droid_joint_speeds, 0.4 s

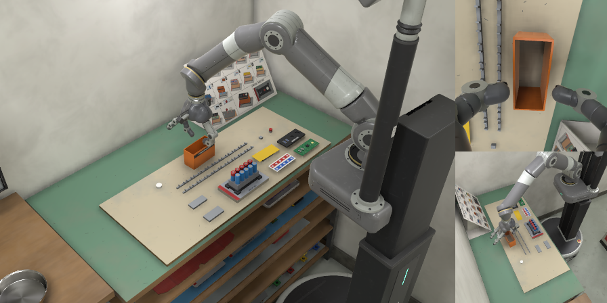R joints -25 47 -5 86 -9 55 -8, 644 223 114, 0 0 -100, 98 18 0, 50, tips 0 -37 159, 30 124 157, 0 35 161, -30 125 157. Torso joints 860. Base. Camera -597 1073 1278, 61 -48 -63, -63 -78 0

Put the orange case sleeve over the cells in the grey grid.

[0.00, 0.10, 0.00, -0.03, 0.02, -0.06, 0.04, 0.67, 0.000, 0.000, 0.000, 0.000, 0.000, 0.000, 0.000, 0.000, 0.000, 0.000, 0.000, 0.000, 0.000, 0.000, 0.000, 0.000]
